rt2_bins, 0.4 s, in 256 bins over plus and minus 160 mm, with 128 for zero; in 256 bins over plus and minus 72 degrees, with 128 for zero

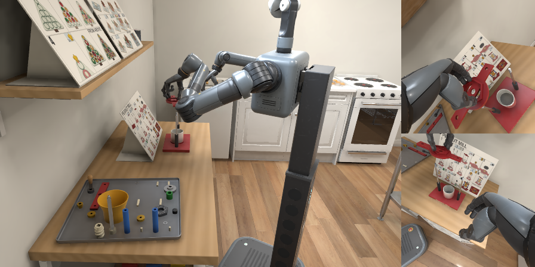R 514 -255 273, -32 13 -94, 83 51 -21, 40, tips 17 18 124, 26 75 125, 6 75 124, -15 75 121. L 587 39 305, 2 1 -100, -98 -20 -2, 43, tips 15 -16 124, 26 -73 125, 6 -77 125, -14 -43 57. Base. Camera -257 1271 739, 44 -81 -40, -87 -49 3

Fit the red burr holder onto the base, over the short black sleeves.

0 128 128 128 128 128 128 149 128 128 128 128 128 128 128 128 128 128 128 128 137 92 111 127 127 113 181 128 128 128 128 128 128 128 128 128 128 128 128 128 128 128
